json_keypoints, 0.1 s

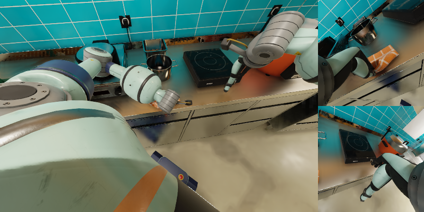R 540 7 1129, 0 0 -100, 100 0 0, 96, tips 15 -12 123, 21 106 124, 4 106 125, -13 107 122. L 400 224 939, 3 4 -100, -68 -73 -6, 0, tips 15 -37 125, 19 -51 126, 7 -45 63, -10 -43 56. Camera 108 42 1432, 46 34 -82, 58 -81 -1
{"right": {"points": [539.5, 7.4, 1249.2, 481.6, 7.3, 1129.2, 597.6, 7.4, 1129.2], "thumb": [14.9, -12.0, 123.1], "index": [21.1, 105.6, 124.2], "middle": [3.9, 106.3, 125.3], "ring": [-12.6, 106.7, 121.6]}, "left": {"points": [396.3, 219.2, 1059.2, 393.7, 217.1, 938.8, 407.3, 231.7, 940.0], "thumb": [15.4, -37.4, 125.4], "index": [18.6, -51.3, 125.8], "middle": [6.6, -44.7, 62.9], "ring": [-10.0, -42.9, 55.6]}}

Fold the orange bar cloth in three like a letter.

{"right": {"points": [539.4, 7.4, 1249.2, 481.5, 7.4, 1129.2, 597.5, 7.4, 1129.3]}, "left": {"points": [394.3, 217.9, 1057.6, 391.7, 215.5, 937.2, 405.3, 230.2, 938.3], "thumb": [16.3, -53.3, 120.3], "index": [19.3, -38.5, 121.0], "middle": [6.6, -44.8, 63.0], "ring": [-9.9, -42.7, 55.8]}}
